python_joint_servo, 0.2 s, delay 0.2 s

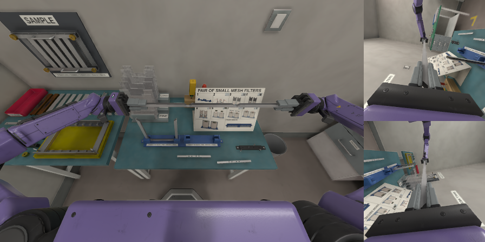R joints 122 71 28 68 63 -128 22, 470 -407 1070, 0 100 0, 0 0 100, 14. L joints 93 73 73 105 24 -69 3, 471 158 1072, 0 -100 -1, 0 1 -100, 14. Torso joints 744. Base. Head 0 55. Camera 123 0 1449, 57 0 -82, 0 -100 0
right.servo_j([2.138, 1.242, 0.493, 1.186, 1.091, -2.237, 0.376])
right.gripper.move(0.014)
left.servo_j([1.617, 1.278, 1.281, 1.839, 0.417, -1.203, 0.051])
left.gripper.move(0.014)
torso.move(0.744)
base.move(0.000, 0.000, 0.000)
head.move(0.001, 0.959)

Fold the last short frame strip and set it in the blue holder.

right.servo_j([2.530, 1.281, 0.413, 1.306, 0.656, -2.042, 0.500])
right.gripper.move(0.000)
left.servo_j([1.899, 1.266, 1.267, 1.892, 0.069, -1.157, 0.492])
left.gripper.move(0.000)
head.move(0.000, 0.959)
